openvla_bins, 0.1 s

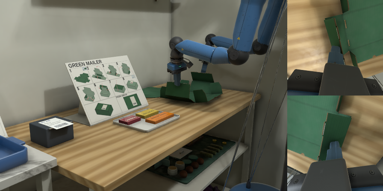R 379 -139 1888, -22 97 6, 13 -3 99, 0. L 183 -68 1602, 7 87 49, 84 -32 44, 0. Base. Camera 1255, 0 -97 -24

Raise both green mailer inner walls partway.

123 128 122 135 116 128 0 131 125 134 127 139 136 0 128 128 128
